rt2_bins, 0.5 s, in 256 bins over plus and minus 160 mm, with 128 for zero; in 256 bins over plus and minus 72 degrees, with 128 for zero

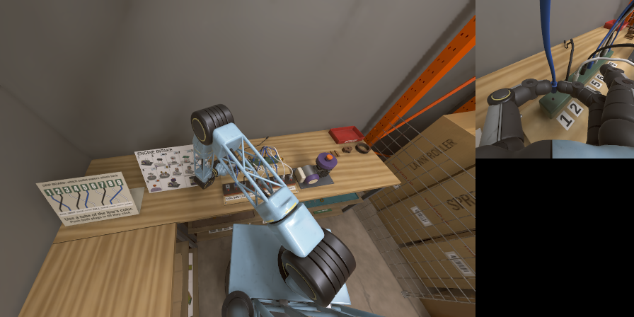R 675 290 108, 80 -51 -32, -54 -84 -1, 7, tips 0 -17 157, 30 92 177, 0 13 161, -30 92 177. Base. Head 3 53. Camera 14 208 1004, 60 3 -80, 5 -100 0

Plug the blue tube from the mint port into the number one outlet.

0 127 130 118 131 134 128 255 128 128 128 128 130 127 128 127 127 128 131 127 128 128 128 128 128
